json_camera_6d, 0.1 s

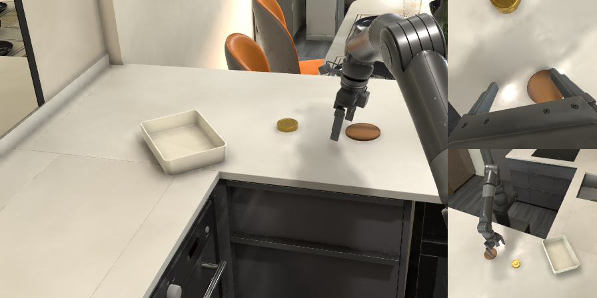R 314 -62 1715, -11 82 57, 46 -46 76, 110. Camera 850, -7 -87 -49
{"arm": {"position": [0.314, -0.062, 1.715], "rotation": [-0.881, -0.344, 0.325, 0.460, -0.463, 0.758], "gripper": 0.110}}

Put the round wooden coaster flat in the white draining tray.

{"arm": {"position": [0.314, -0.061, 1.715], "rotation": [-0.881, -0.344, 0.325, 0.460, -0.463, 0.757], "gripper": 0.110}}
